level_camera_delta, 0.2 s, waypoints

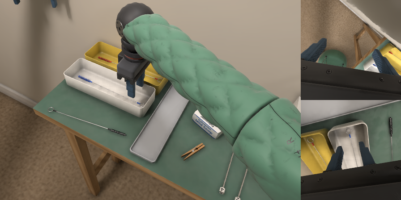R -16 516 472, 0 100 0, -46 0 -89, 38. L -345 415 737, 0 100 0, 100 0 -8, 110. Camera 587, 4 77 64, 100 -5 0

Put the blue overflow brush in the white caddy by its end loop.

R483419509500499500500 L500500500500500500500
